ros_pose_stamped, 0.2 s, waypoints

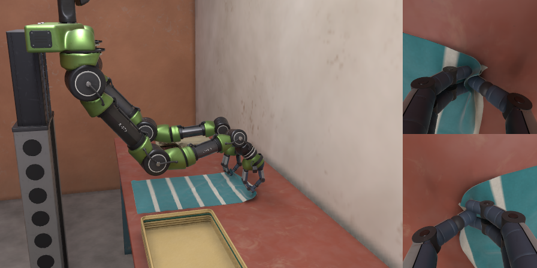R 718 -134 844, 4 1 -100, -98 17 -3, 0, tips 0 0 141, 12 3 145, -12 3 144. L 710 135 815, -8 -3 -100, 98 17 -9, 0, tips 0 6 142, 12 -6 145, -12 -5 145. Base. Camera 125 -1623 1539, 23 93 -28, 97 -24 0
right_pose: {position: {x: 0.7183, y: -0.1335, z: 0.8444}, orientation: {x: -0.643, y: 0.765, z: -0.008, w: 0.017}}
right_gripper: {position: 0.0000}
right_thumb: {thumb_x: 0.0000, thumb_y: -0.0003, thumb_z: 0.1407}
right_index: {index_x: 0.0115, index_y: 0.0030, index_z: 0.1447}
right_middle: {middle_x: -0.0115, middle_y: 0.0031, middle_z: 0.1441}
left_pose: {position: {x: 0.7102, y: 0.1351, z: 0.8155}, orientation: {x: -0.642, y: -0.766, z: 0.040, w: 0.021}}
left_gripper: {position: 0.0000}
left_thumb: {thumb_x: 0.0000, thumb_y: 0.0062, thumb_z: 0.1423}
left_index: {index_x: 0.0115, index_y: -0.0060, index_z: 0.1447}
left_middle: {middle_x: -0.0115, middle_y: -0.0053, middle_z: 0.1446}
base: {forward: 0.0000, left: 0.0000, turn_left: 0.000}

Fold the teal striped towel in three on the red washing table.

right_pose: {position: {x: 0.7183, y: -0.1339, z: 0.8445}, orientation: {x: -0.643, y: 0.765, z: -0.005, w: 0.015}}
right_thumb: {thumb_x: 0.0000, thumb_y: 0.0114, thumb_z: 0.1343}
right_index: {index_x: 0.0115, index_y: -0.0098, index_z: 0.1384}
right_middle: {middle_x: -0.0115, middle_y: -0.0088, middle_z: 0.1381}
left_pose: {position: {x: 0.7073, y: 0.1358, z: 0.8292}, orientation: {x: -0.642, y: -0.766, z: 0.035, w: 0.019}}
left_thumb: {thumb_x: 0.0000, thumb_y: -0.0089, thumb_z: 0.1341}
left_index: {index_x: 0.0115, index_y: 0.0066, index_z: 0.1384}
left_middle: {middle_x: -0.0115, middle_y: 0.0077, middle_z: 0.1387}
base: {forward: -0.0008, left: -0.0001, turn_left: 0.000}
